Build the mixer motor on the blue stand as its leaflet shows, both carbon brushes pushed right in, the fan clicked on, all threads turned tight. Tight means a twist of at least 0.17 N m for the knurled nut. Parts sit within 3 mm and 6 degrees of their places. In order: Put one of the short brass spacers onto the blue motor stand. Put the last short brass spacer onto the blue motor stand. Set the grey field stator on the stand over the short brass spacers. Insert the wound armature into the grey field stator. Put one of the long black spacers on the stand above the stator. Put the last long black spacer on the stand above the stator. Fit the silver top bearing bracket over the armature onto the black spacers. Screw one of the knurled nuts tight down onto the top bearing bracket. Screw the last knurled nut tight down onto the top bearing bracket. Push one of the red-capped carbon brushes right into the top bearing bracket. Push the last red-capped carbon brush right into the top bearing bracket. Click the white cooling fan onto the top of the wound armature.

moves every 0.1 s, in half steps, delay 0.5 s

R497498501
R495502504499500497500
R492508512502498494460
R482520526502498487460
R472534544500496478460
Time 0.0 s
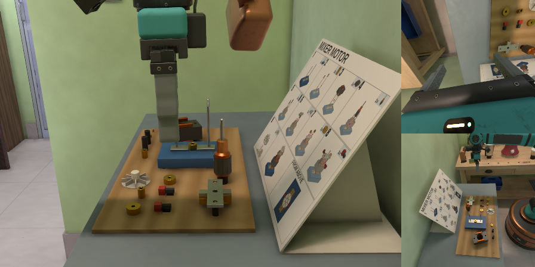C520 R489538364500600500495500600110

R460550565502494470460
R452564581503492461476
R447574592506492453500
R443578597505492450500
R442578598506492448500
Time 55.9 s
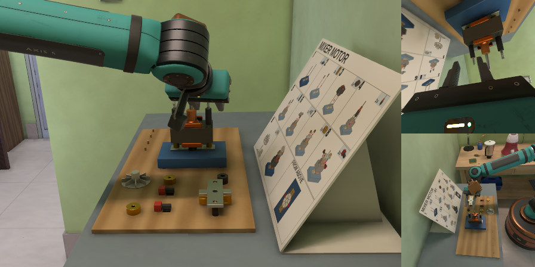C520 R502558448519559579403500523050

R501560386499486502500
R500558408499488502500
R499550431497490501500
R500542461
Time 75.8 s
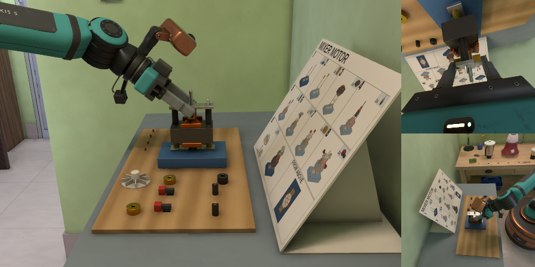C520 R494563461577563497504499600058

hold
hold
hold
hold
R488490499
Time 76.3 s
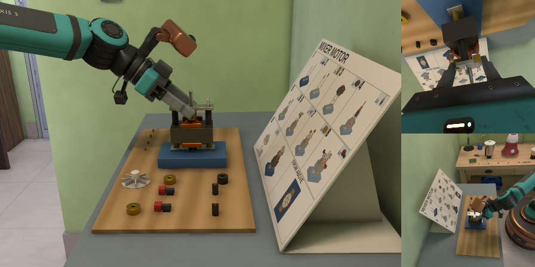C520 R494564461577563497504500600061

R478478500
R466460501500496507500
R460444499500494517476
R465434498501492523500
R475436495501494523500
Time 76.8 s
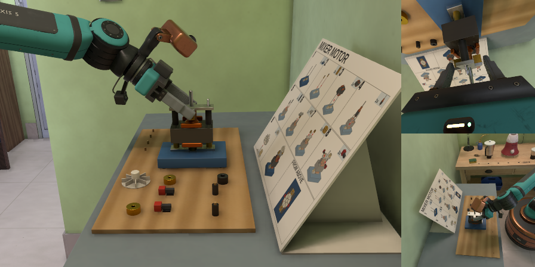C520 R494564461577563497504500600067

R481450482500494522500
R481470460500494522500
R474498431499492526500
R467520407500490532500
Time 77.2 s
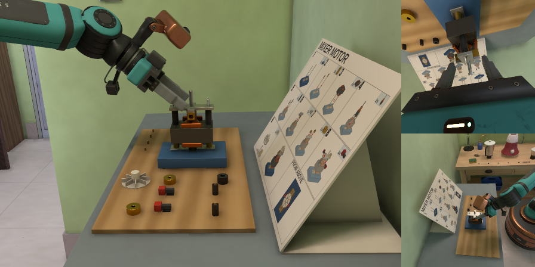C520 R489558461574567499502500600050

R459540390497488539500
R456552380497488544500
R456562377495488545500
R454566376495488545500
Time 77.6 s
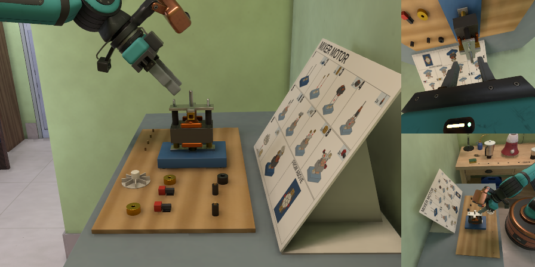C520 R486551458565576501498500600043

R454568376494488544500
R455570379493486546500
R457570386492488543500
R460570395492488540500
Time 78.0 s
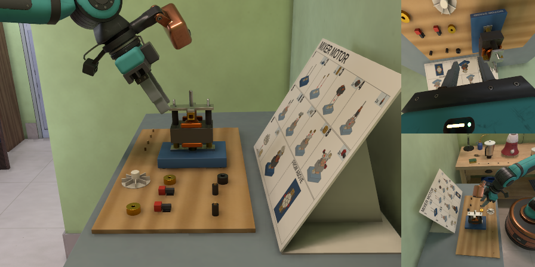C520 R479558440547588504492500600043

R466566411492490536500
R473564430491492530500
R482562456495494521500
R490560476
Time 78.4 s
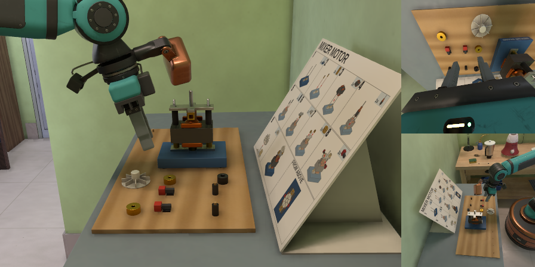C520 R472569421523597504484500599043

R495550489
R496538495
hold
hold
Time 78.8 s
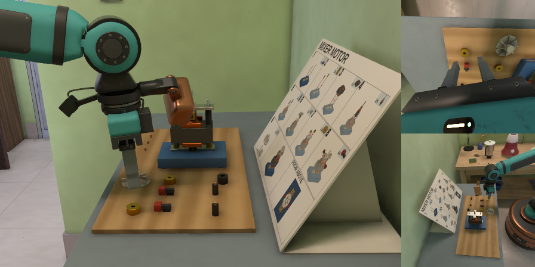C520 R467580407504600501478500598043

hold
R500498500
hold
hold
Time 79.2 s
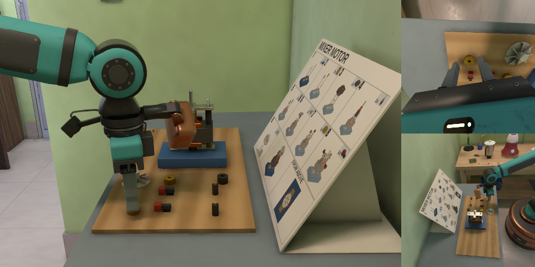C520 R466588405501600501478499597043

hold
hold
R497498501
R499498502
hold
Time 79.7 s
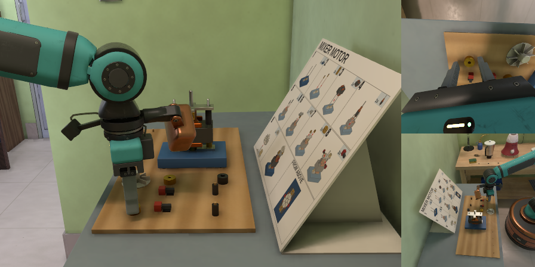C520 R466589405501600501478500597043

hold
R498498499
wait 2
R499504502499502502500
R501510503
R499514504
R501512503
R499506502
hold
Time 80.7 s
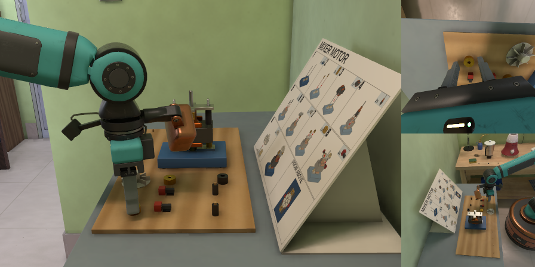C520 R466589405501600501478500597043

hold
R497498501498500499460
R497498501498500499460
R498498499500500500472
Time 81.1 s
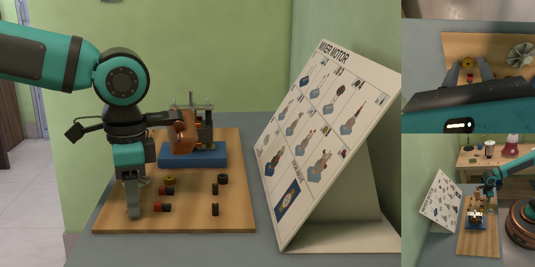C520 R467591405500600500478500598043

R498498499
R498492499
R497480501
R503464509500496500500
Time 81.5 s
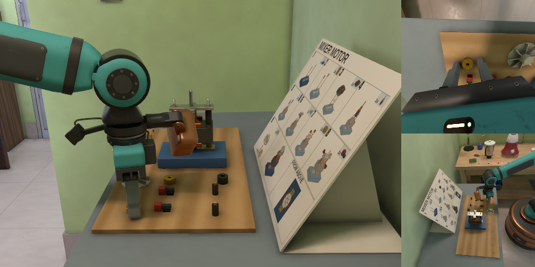C520 R467592406500600500478500598028

R513446523500490500500
R527434543500480500500
R539426563500470500500
R549422580500464500500
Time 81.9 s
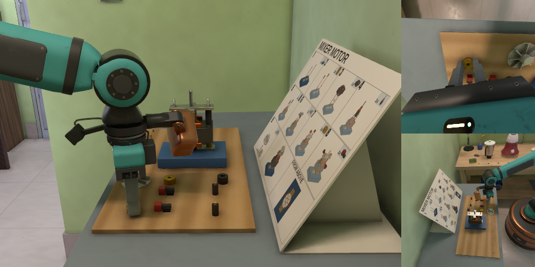C520 R467592406500600500478500598022

R556424592500460500500
R560426597500460500500
R560430600500458500500
R563432599502458501500
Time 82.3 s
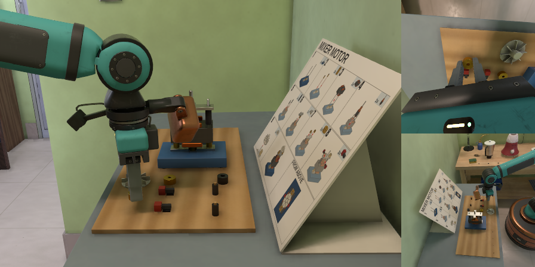C520 R469583410500600500472500596022

R563436602502458501500
R563438602502460501500
R562442601500460500500
R558448596500462500500
